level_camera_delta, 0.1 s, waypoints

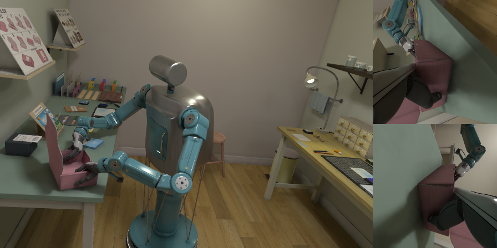R -495 738 1276, -60 66 -46, 59 -3 -81, 3, tips 16 39 123, 17 57 123, 4 58 124. L -369 738 1089, -63 65 -42, 56 2 -83, 4, tips 14 -38 122, 21 -56 122, 4 -57 122. Base. Camera 1570, 5 34 94, 99 -16 0

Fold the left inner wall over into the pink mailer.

R520500500498500501497t501530484i502483493m501490495 L504496496501512503497t505470486i499517493m501509498 B500500500
